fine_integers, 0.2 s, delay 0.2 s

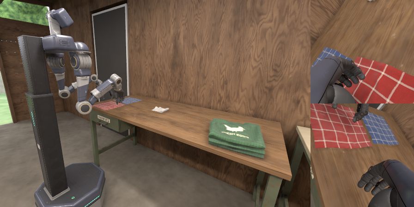R 373 -191 916, 0 0 -100, 75 66 0, 41, tips 15 19 124, 21 75 125, 4 75 125, -13 75 122, -28 77 110. L 456 74 893, 0 0 -100, -83 55 0, 62, tips 15 -9 124, 21 -85 125, 4 -86 125, -13 -86 121, -27 -85 110. Base. Camera -404 -1193 1243, 77 59 -26, 61 -79 2
37271,-19117,91620,-12881,-28646,30,4059,1499,1926,12430,2107,7450,12536,401,7519,12516,-1257,7520,12186,-2785,7707,10960,45645,7401,89339,14878,-27662,39,6187,1482,-875,12436,2090,-8529,12524,388,-8594,12496,-1255,-8608,12148,-2687,-8541,11024,0,0,0

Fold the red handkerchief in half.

38533,-14023,91345,-10229,-29713,-5,4170,1499,1826,12430,2104,7466,12534,399,7470,12518,-1261,7541,12185,-2775,7731,10962,44367,13672,90111,11481,-29211,-56,5491,1482,-1275,12436,2089,-8176,12524,390,-8369,12498,-1254,-8240,12149,-2748,-8413,10878,12,-17,1
